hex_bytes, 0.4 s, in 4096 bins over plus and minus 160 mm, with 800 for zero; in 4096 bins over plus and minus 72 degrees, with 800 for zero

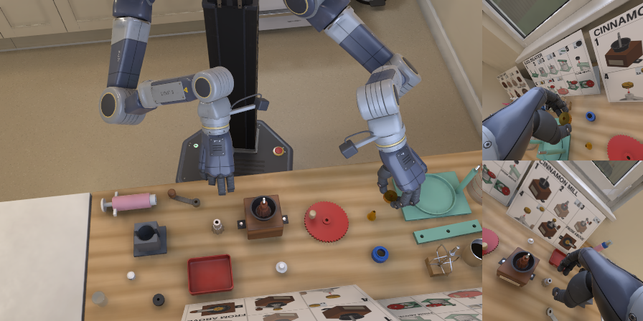R -54 937 518, -1 100 0, 5 0 -100, 32, tips 15 23 124, 24 70 125, 6 70 125, -10 41 65, -21 39 59. L 306 886 446, 0 100 0, -64 0 77, 21, tips 15 -30 124, 24 -65 125, 6 -65 125, -11 -43 56, -22 -42 51. Base. Camera 1929, -2 85 52, 100 2 0

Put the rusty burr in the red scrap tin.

BB89688D17FD7FC756AB88008008008008008008008008008008008008008008007FD7FC802800800800F17800800800800800800800800800800800800800800800800800800
